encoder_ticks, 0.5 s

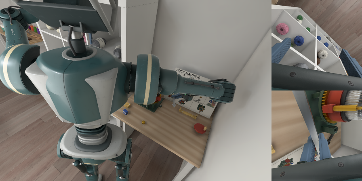R joints 23 81 -58 75 146 -52 -20, 394 -469 137, 34 60 -73, 28 67 68, 11. L joints 113 37 -98 83 107 -98 46, 510 204 456, 0 0 -100, 0 100 0, 110. Torso joints 503. Base. Camera -343 -182 801, 76 0 -65, 6 -100 6
2311,2970,1386,2898,3707,1459,1825,11,3333,2474,930,2994,3269,933,2566,110,503,0,0,2048

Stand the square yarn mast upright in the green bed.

2391,2932,1333,2912,3821,1455,2258,0,3333,2475,930,2994,3269,934,2566,110,504,0,0,2048
